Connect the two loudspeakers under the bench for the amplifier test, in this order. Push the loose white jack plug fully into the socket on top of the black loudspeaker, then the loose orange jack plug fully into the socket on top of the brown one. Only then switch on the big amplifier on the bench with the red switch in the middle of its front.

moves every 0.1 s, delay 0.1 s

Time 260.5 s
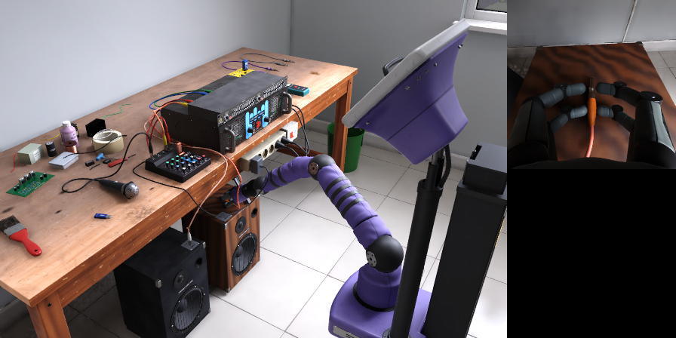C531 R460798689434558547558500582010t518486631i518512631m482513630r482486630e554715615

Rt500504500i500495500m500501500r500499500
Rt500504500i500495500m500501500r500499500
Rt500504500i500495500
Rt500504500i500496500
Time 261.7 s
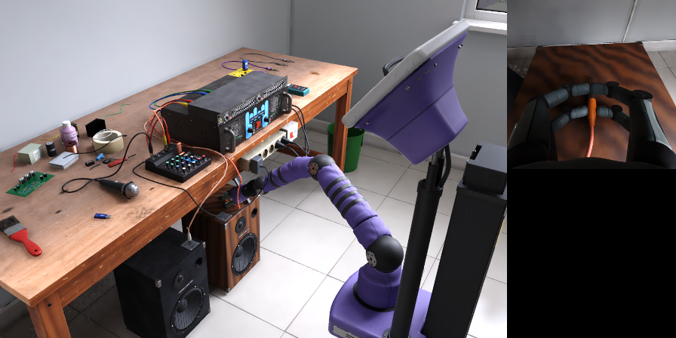C531 R461798689434558547558500582000t518492630i518504630m482513630r482487630e554715615

R500497500
R500493500501499501500
R500488498
R500485497500500502500
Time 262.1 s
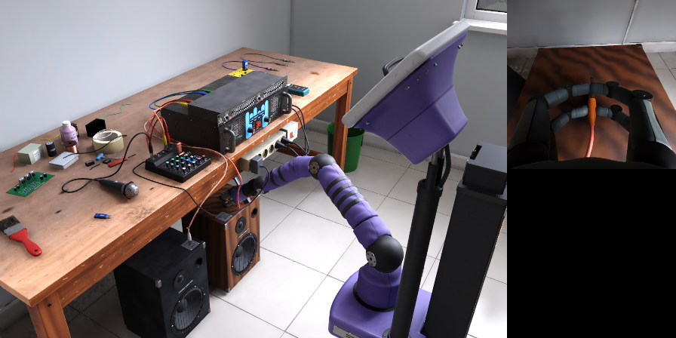C531 R461796689433558547557500582000t518492630i518504630m482513630r482487630e555713614

R500484494495503506500
R501485493489507510500i500497499
R502486491480513515500t500501499
R502488490472518519500i500497498
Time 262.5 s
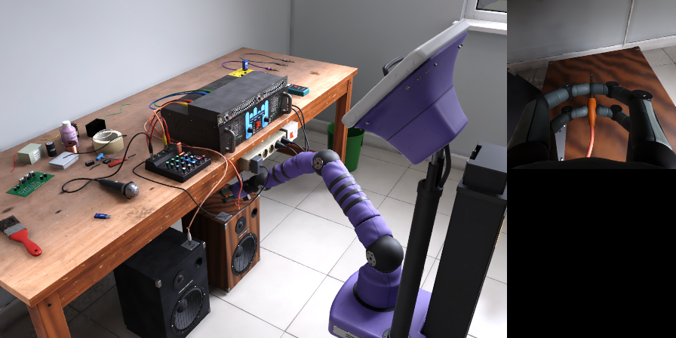C531 R461789686430555545564522573000t518492630i518505631m482513630r482487630e559709614

R503490489467521521500i500497498
R503493487464522522500
R503495485462521521500
R502497484462521520500e517500506
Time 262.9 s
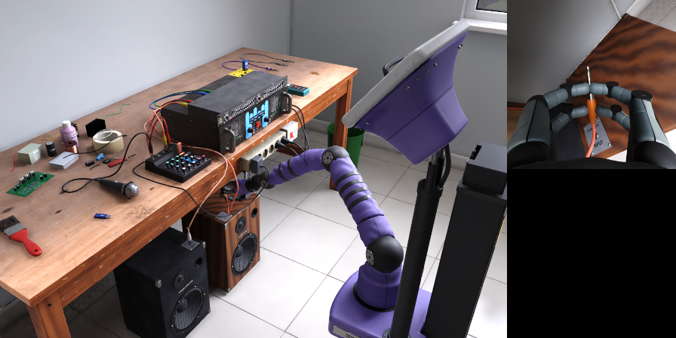C531 R462786680426554539565572524000t518492630i518504630m482512630r482487630e568708618

R502498484462522519500t500506496i500491494m500490495r500509495e512498503
R501498482461522518500t500516489i500478482m500477484r500523484e512498503
R502499482460522517500t500523481i500469469m500467471r500533471e512499503
R501499482460522517500t500524480i500468467m500466469r500534468e510499502
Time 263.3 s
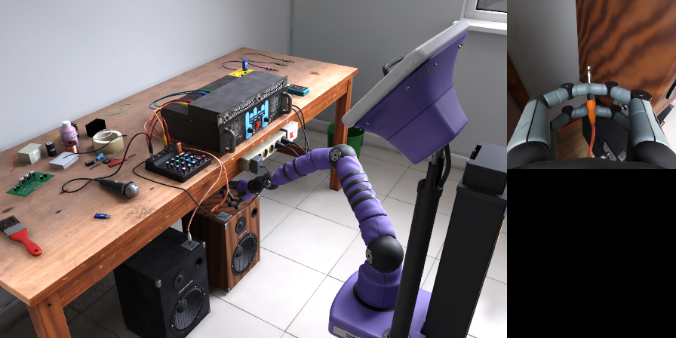C531 R462785672423554533540582458000t518494629i518503629m482512630r482488630e573707619

R501500484459524516500e507498501
R500501484459524515500e504498500
R500501486461524514500
R500501490464523513500
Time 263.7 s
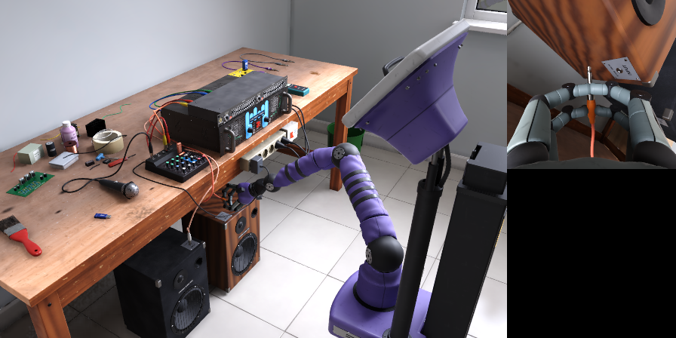C531 R463786665421554528499545411000t518495629i518504629m482512630r482488630e575705618

R499500493470520511500e498497498
R499500495476516509500t500521482i500468469m500468472r500533471e496496497
R498499496482512506500t500518485i500472475m500471477r500530476
R500501498488508504500t500516488i500474479m500474481r500527480
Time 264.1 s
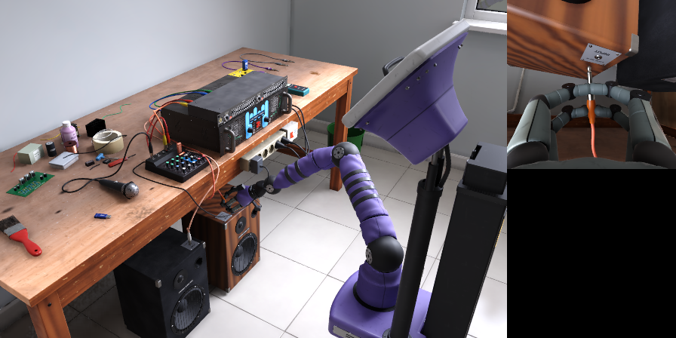C531 R462786663421554528471507405000t518494629i518504629m482511630r482488630e574704617

R499500498494504502500
R500500499497502501500t500516487m500474480
Ri500474478e498498498
hold
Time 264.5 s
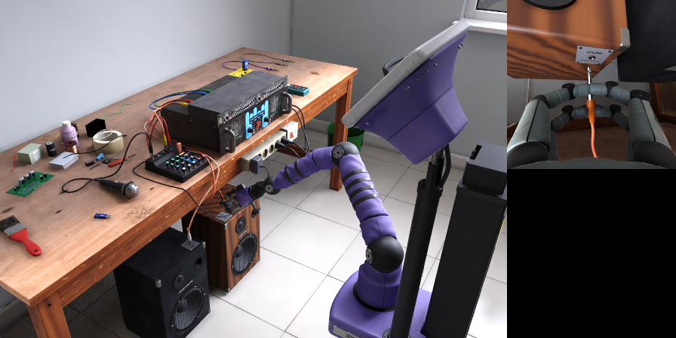C531 R462786662421554528467500406000t518494629i518504630m482511630r482488630e574704617

hold
hold
R494504499504499499500
R488509498507498498500
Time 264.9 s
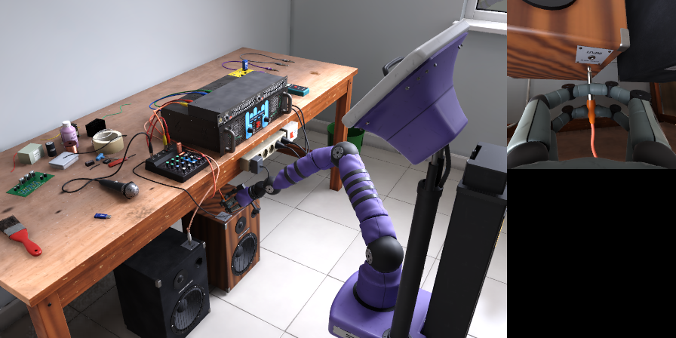C531 R461787662421554529468503405000t518494629i518504630m482511630r482488630e572704616

R486509498507497497500
R489507500506498498500
R492505499
R495502499501500499500
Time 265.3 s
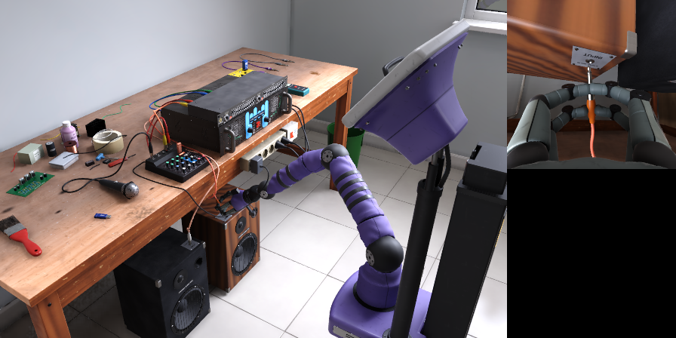C531 R456790662421554531471511405000t518494629i518504630m482511630r482488630e563704614

R498500500501500499500
Rr500527479
hold
hold
